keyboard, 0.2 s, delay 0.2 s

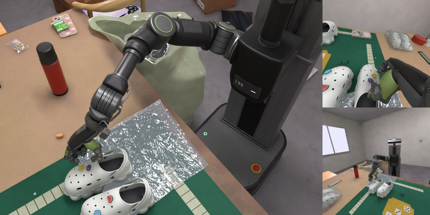R -213 869 452, 18 91 -37, -98 19 -2, 21, tips 18 25 98, 20 75 98, 6 49 70, -12 47 64, -26 43 58. Camera 982, 0 80 60, 100 -1 0

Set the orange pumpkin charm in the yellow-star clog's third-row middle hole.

> a14 f1 w16 i1 e7 j2 x1
